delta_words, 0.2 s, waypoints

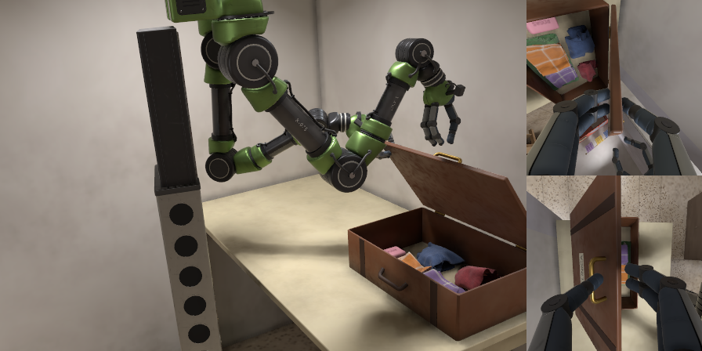R 437 376 1325, 3 96 -28, -86 -11 -50, 30, tips 0 -24 146, 12 23 147, -12 23 147. L 341 456 1535, 71 60 -37, 70 -63 33, 9, tips 0 14 145, 12 -12 147, -12 -11 146. Base. Camera 815, -3 31 95, 100 9 0

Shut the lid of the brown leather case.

R right 20 down 8 away 34 tipnear 2 cw 1 tipleft 4t500501500i500500500m500500499 L up 1 away 1 close 9t500489496i500510495m500509496 B500500500
